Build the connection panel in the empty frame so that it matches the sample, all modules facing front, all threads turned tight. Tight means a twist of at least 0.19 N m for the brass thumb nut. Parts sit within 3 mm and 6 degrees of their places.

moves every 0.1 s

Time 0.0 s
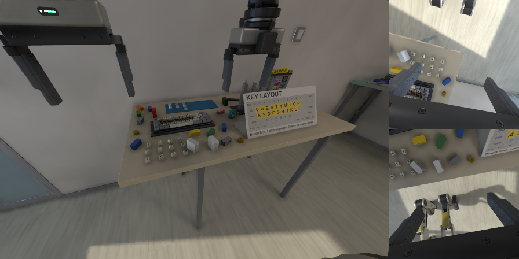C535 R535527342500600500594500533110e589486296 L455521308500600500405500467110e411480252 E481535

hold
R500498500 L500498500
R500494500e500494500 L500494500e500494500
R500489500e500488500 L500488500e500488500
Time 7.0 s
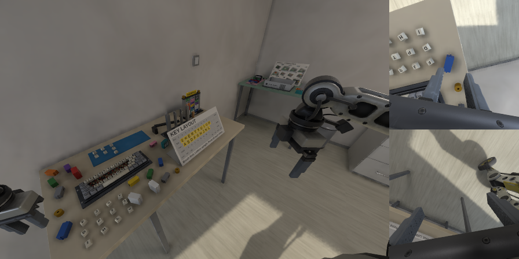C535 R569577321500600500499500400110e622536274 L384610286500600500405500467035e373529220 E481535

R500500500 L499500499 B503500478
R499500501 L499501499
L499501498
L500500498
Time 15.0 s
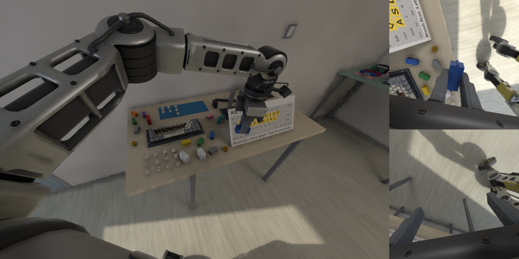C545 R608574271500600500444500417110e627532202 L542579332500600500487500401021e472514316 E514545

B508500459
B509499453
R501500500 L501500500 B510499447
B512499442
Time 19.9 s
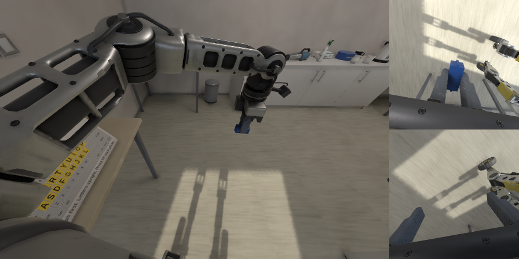C545 R608574271500600500444500417110e626532198 L542579333500600501487501401021e474514315 E514545

B528502563
L499500500 B529502566
R499500500 B531502570
B533502573
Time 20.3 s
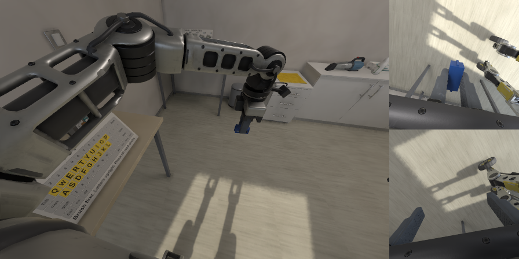C545 R608574271500600500444500417110e626531198 L541579333500600501487501401021e474514315 E514545

B535502576
B535503579
B536503581
B537503583
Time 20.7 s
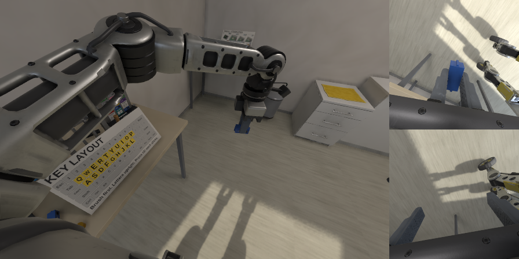C545 R608574271500600500444499417110e627531203 L541579333500600501487501401021e472514316 E514545

B538503584
R500500501 B538503585
L499500500 B539503586
B539503587
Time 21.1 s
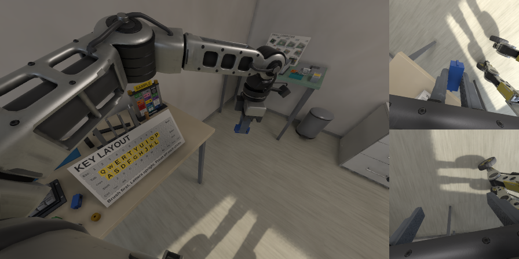C545 R608574271500600500444499417110e626531197 L541579333500600501487501401021e474514315 E514545

B539503587
B538503586
B538503585
B538503585
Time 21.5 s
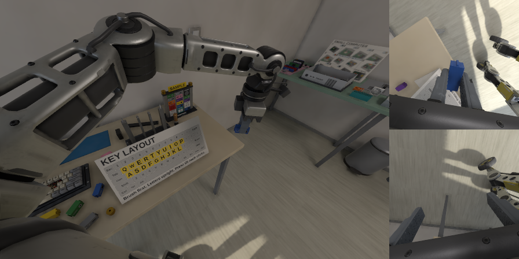C545 R608574271500600500444499417110e626531197 L541579333500600500487501401021e474514315 E514545

B537503583
B536503581
B535503579
B534502577
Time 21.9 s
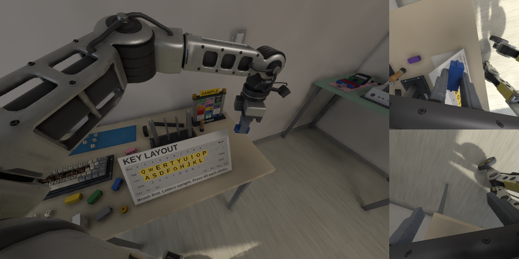C545 R608574271500600500444499417110e626531197 L541579333500600500487500401021e474514315 E514545

L500500500 B533502574
B532502570
B530502567
B528502563
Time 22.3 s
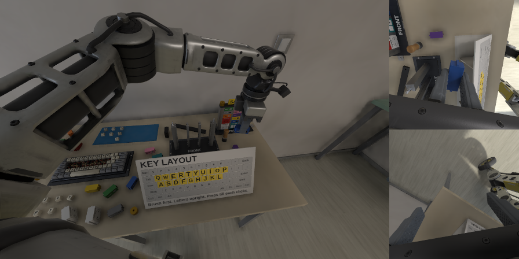C545 R608574271500600499444499417110e626531198 L541579333500600500487500401021e474514315 E514545

B526501559
R500500499 B525501555
B523501550
B521501545
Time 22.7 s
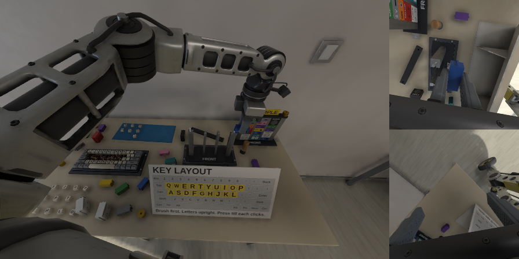C545 R608574271500600500444499417110e626531199 L541579333500600500487500401021e473514315 E514545

R500499499 B518501541
L501500499 B516500536
B513500530
B511500525
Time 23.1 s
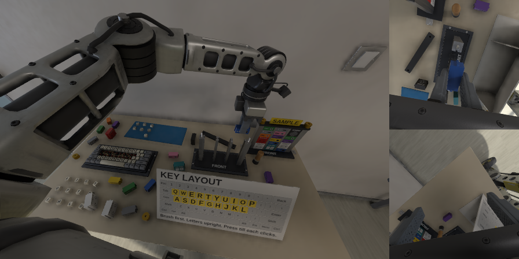C545 R608574271500600500444499417110e627531201 L542579333500600500487500401021e473514315 E514545

R500500499 B509500519
B506500514
L501499499 B503500508
L501499499
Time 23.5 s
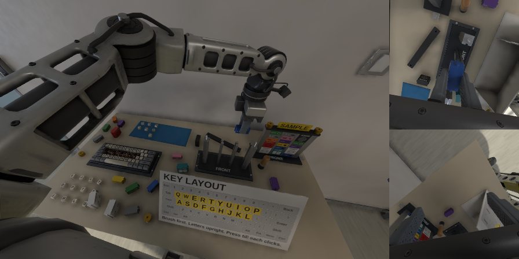C545 R608574271500600500444500417110e627532202 L542579332500600500487500401021e472514316 E514545

R500500499
hold
hold
L503502497500501500500
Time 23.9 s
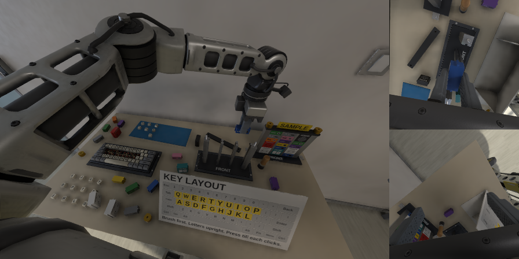C545 R608574271500600500444500417110e627532202 L542579332500600501487501401021e472514316 E514545

L506504494500502500500
L509508490500503500500
L511510488500503500500
L509510490499502500500
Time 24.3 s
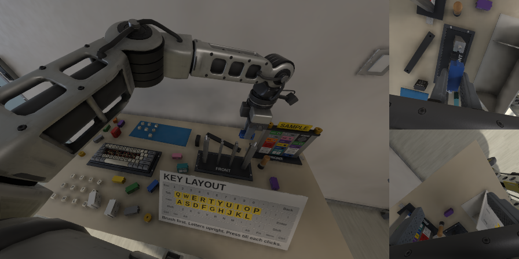C545 R608574271500600500444500417110e627532202 L546582328500600500482500402021e476516315 E514545

L506508494499501500500
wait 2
L500500500
hold
L500501500
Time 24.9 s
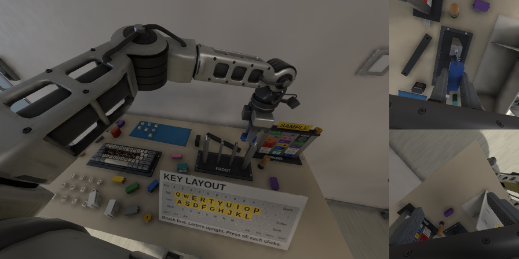C545 R608574271500600500444500417110e627532202 L547584327500600500482500402021e477517314 E514545

L499506502500501500500
L499512504
L500515503
L500515501501500500500
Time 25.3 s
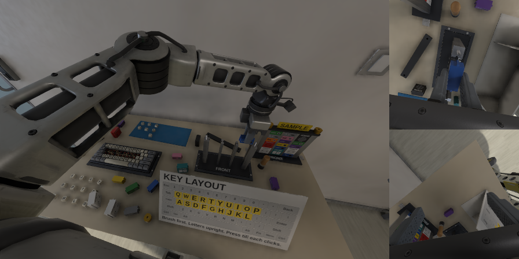C545 R608574271500600500444500417110e627532202 L547588328500600499481499402021e477519314 E514545

L500509500
hold
hold
L500503500
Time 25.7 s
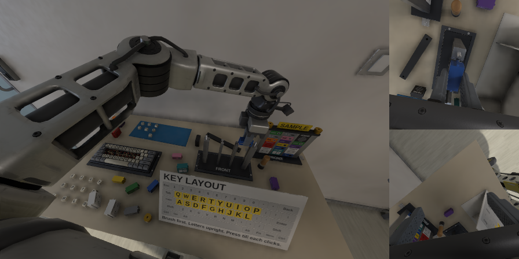C545 R608574271500600500444500417110e627532202 L547591328500600501481500402021e478520315 E514545

L500506500499500500500
L501507500
L501506500
L500504500
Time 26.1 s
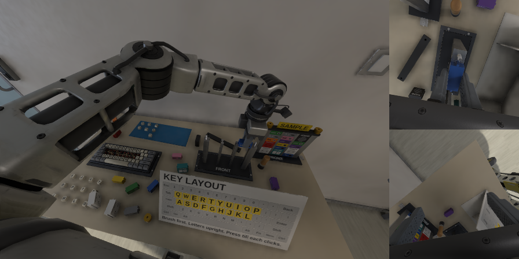C545 R608574271500600500444500417110e627532202 L547594328500600500481500402021e478522314 E514545

hold
hold
L500507500
L500515500
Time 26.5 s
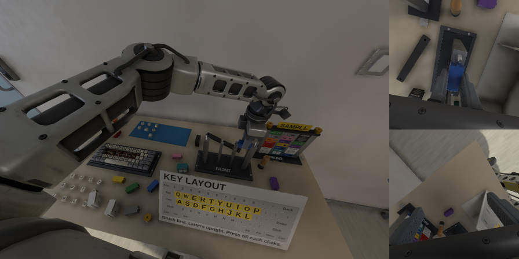C545 R608574271500600500444500417110e627532202 L547596328500600500481500402021e478523315 E514545

L500525500
L500531500
L500534500
L500531500
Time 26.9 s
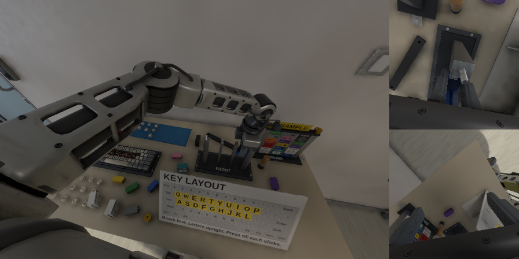C545 R608574271500600500444500417110e627532202 L547609328500600499481499402021e480530314 E514545

L500523500
L500515500
L500507500
hold
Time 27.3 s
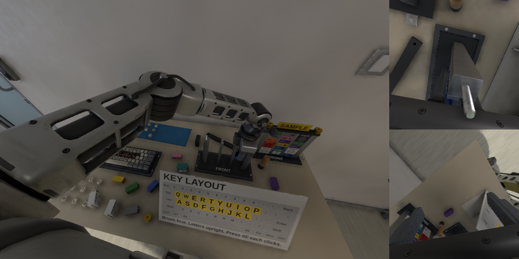C545 R608574271500600500444500417110e627532202 L547615328500600500481500402021e481535313 E514545

hold
R500500500500500500460 L500500500500500500523
R500500500500500500460
R500500500500500500460
R500500500500500500473
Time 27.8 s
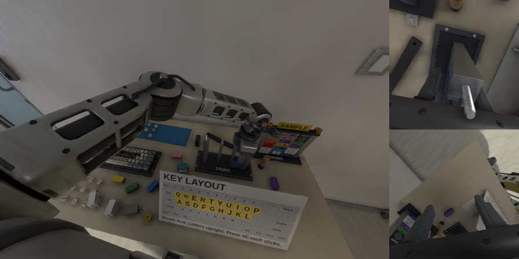C545 R608574271500600500444500417062e627532202 L547615328500600500481500402044e481535313 E514545

hold
hold
L500498500
L500491500
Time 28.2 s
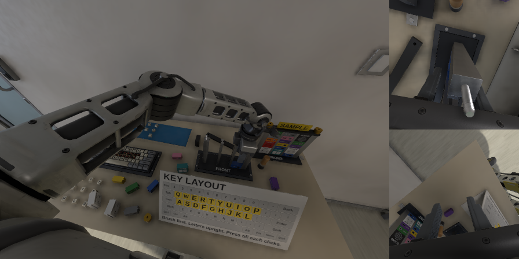C545 R608574271500600500444500417044e627532202 L547614328500600500481500402044e481535313 E514545

L500482500
L500468500
R499500500 L500454500
R493501503500499500500 L500443500500499500500
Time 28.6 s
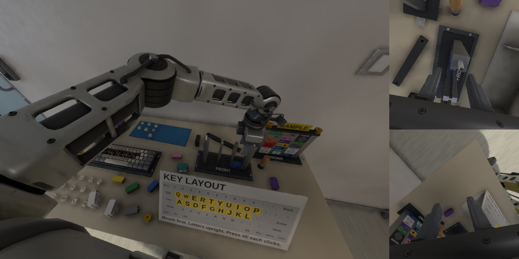C545 R608574271500600500444500417044e627532202 L547598328500600500481500402044e479527314 E514545

R484503507500498500500 L497438500500498500500
R471506513500496500500 L484443499500497500500
R460509518500494500500 L468453498499496500500e465467507
R449511522500492500500e502471548 L451471496499495500500e450473509
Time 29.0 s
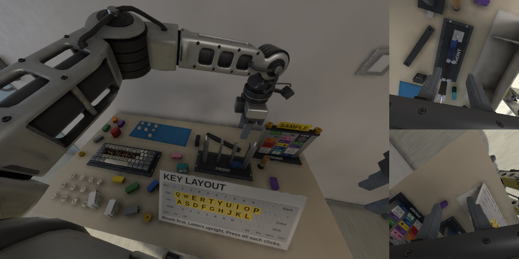C545 R594577277500600499450500413044e628523212 L538575327501600500486500401044e469512316 E514545

R442512525500491500500 L440487495500495500500e439481508
R439512526500491501500 L434497495500496500500
R440511527501491501500 L433500495499496500500
R440512527501491501500 L432502494499496501500
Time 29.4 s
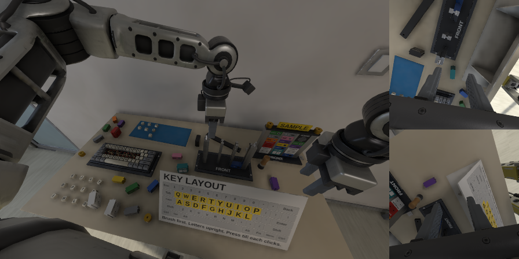C545 R568582288500600499462499407044e624512240 L510573325501600500493500400044e442506318 E514545

R440513527501491500500 L433502494499496501500
R439512527501491500500e459492566 L433502494500496501500e436501482
R439512527501491501500e454496560 L432502494500496501500e436504475
R440512527501491501500e451502553 L433501494499496500500e437509469
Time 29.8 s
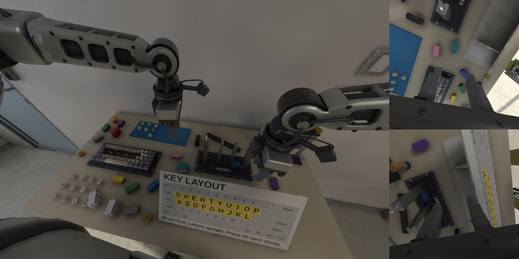C545 R543588299500600499475500403044e607508269 L481574322501600501498501400044e414507311 E514545

R440512527500491501500e448507547 L433501495499496500500e440514463
R440512527500491500500 L433502495499496501500e442518457
R440512527501491500500 L433502494500496501500
R440512527501491501500 L433502494500496501500
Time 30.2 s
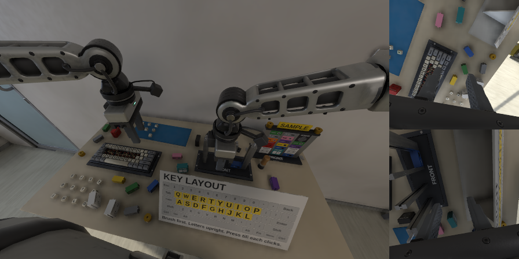C545 R517593310501600499488499401044e584512287 L453574320501600501505500400044e389515292 E514545

R440512527501491501500 L434501494500496501500
R441514527501491500500 L439501495499497501500
R444517526501491500500 L446502496499497501500
R457525521501491501500 L460502498
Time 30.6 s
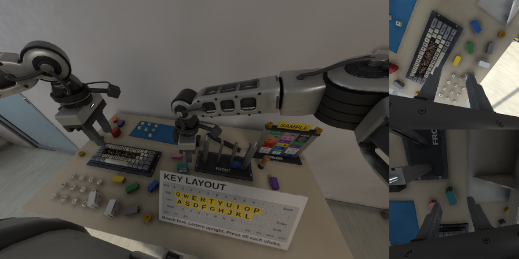C545 R495599319501600499500499400044e558522294 L431574318501600500509500400044e376527271 E514545

R473532514501492501500 L474501498500499501500
R488530508 L488500499500499501500
R497522504501498500500
R500511502
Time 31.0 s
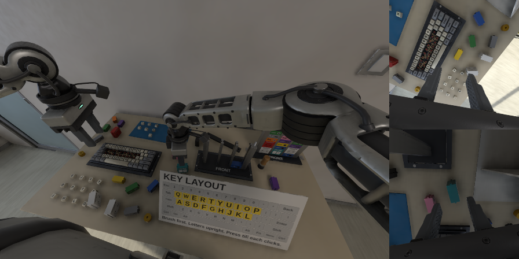C545 R487612323500600500508499400044e549531294 L424574317501600500510500401044e375530265 E514545

hold
hold
hold
R500508501
R499517501
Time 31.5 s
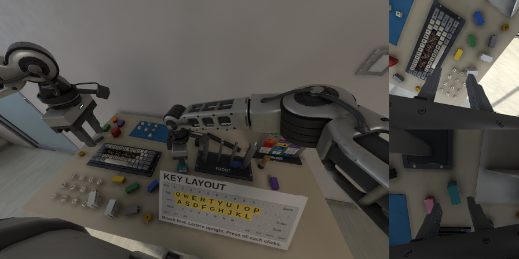C545 R487614323500600500508500400044e548532294 L424574317500600500510500401044e375530265 E514545

R498528500
R499533500
R500530500
R500520501
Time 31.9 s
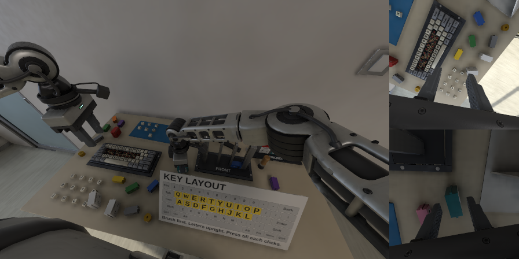C545 R487626323500600500508500400044e545541293 L424574317500600500510500401044e375530265 E514545

R500510500
hold
hold
hold
R500499501500500500460
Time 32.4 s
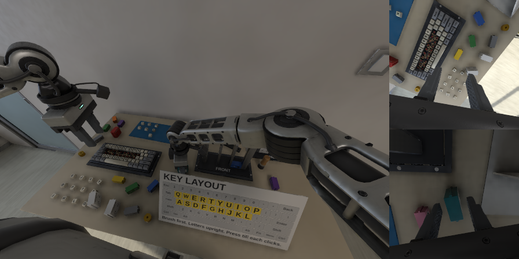C545 R487628323500600500508500400044e545542292 L424574317500600500510500401044e375530265 E514545

R500500500500500500460
R500500500500500500460
hold
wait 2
R500496500
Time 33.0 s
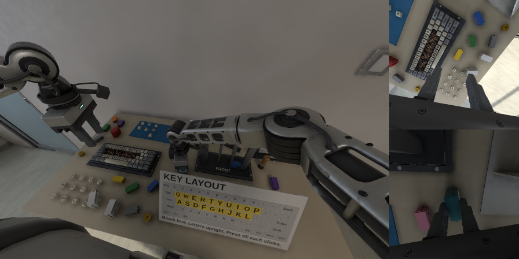C545 R487628323500600500508500400021e545542292 L424574317500600500510500401044e375530265 E514545

R500489500
R499476500
R499463500500502500500
R500451500500504500500
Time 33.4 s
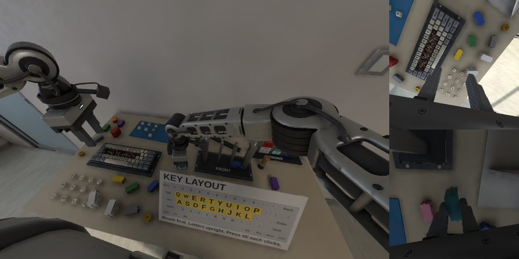C545 R487618323500600500507500400021e547536294 L424574317500600500510500401044e375530265 E514545

R500442500500505500500
R501437500500505500500
R503436500500505500500
R511439502499505500500
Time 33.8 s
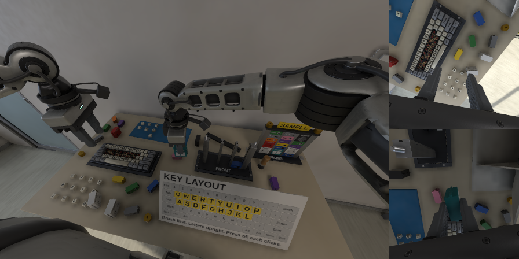C545 R487592323500600501499501400021e552521294 L424574317500600500510500401044e375530265 E514545

R523444504499506500500
R538455506500506500500
R551470508500506500500
R559483509500506500500
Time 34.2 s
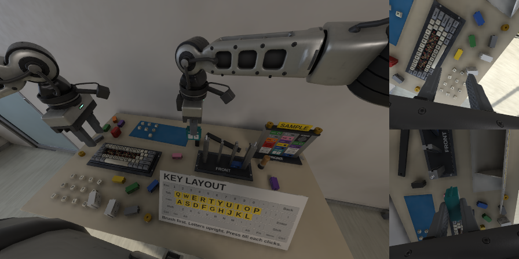C545 R502572326500600501490501400021e566510291 L424574317500600500510500401044e375530265 E514545

R562493510499505500500
R562501510499505499500
R559509510500505499500
R544518507500503500500
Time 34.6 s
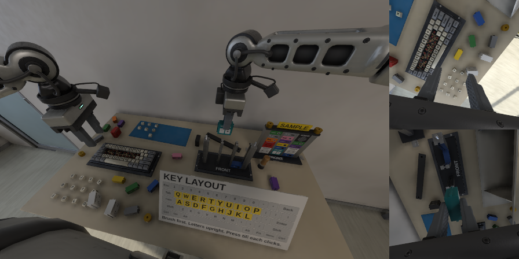C545 R529572330500600500483500402021e585510285 L424574317500600500510500401044e375530265 E514545

R521528503
R505530501
R499524501
R499514500
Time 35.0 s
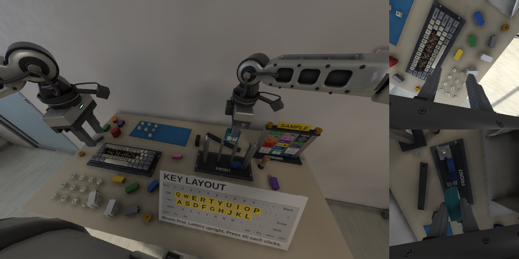C545 R534583331500600500482500402021e589516285 L424574317500600500510500401044e375530265 E514545

R500506500 L500500500
hold
hold
hold
R499503499500501500500
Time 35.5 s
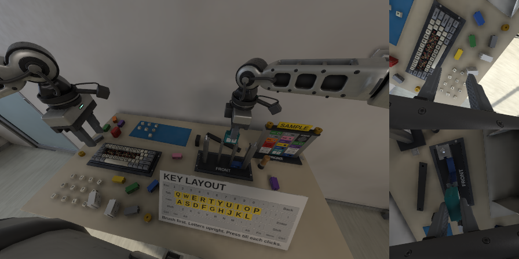C545 R534585331500600500482500402021e589517285 L424574317500600500510500401044e375530265 E514545

R499506499
R499508499501500499500
R499508500
R499505500500500500500
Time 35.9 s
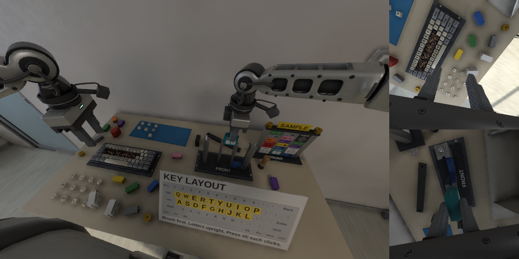C545 R534587331500600501481501402021e588518285 L424574317500600500510500401044e375530265 E514545

R500501500
hold
hold
R500506500
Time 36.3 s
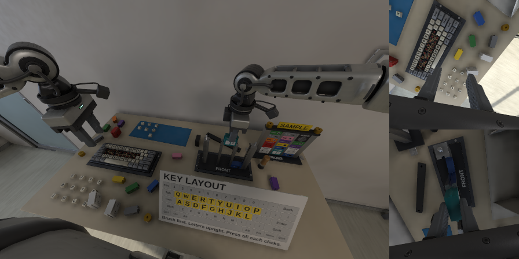C545 R534588331500600501481501402021e588519286 L424574317500600500510500401044e375530265 E514545

R500513500
R500523500
R500530500
R500534500e496514503
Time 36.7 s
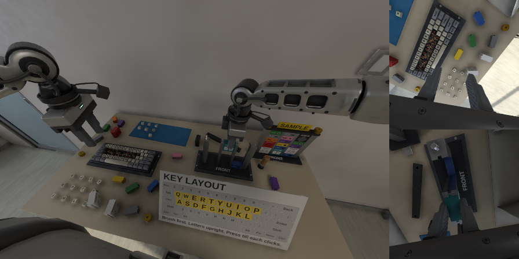C545 R534599330500600500481500402021e588523286 L424574317500600500510500401044e375530265 E514545

R500534500
R500532500
R500528500
R500520500
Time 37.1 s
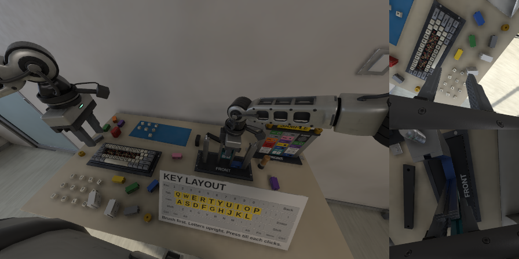C545 R534612331500600500481501402021e586530288 L424574317500600500510500401044e375530265 E514545

R500513500
R500507499
hold
R500500500
hold
